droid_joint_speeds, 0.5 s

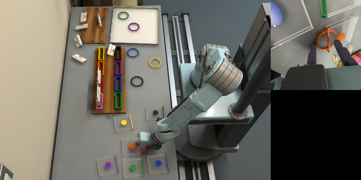R joints -78 43 -29 126 20 3 -54, 366 335 16, 38 1 -92, 92 0 38, 46. Torso joints 494. Base. Camera 442 833 1281, -2 -53 -85, -100 3 0

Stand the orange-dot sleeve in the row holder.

[-0.08, 0.10, -0.15, -0.02, 0.04, -0.17, 0.07, 0.37, 0.000, 0.000, 0.000, 0.000]
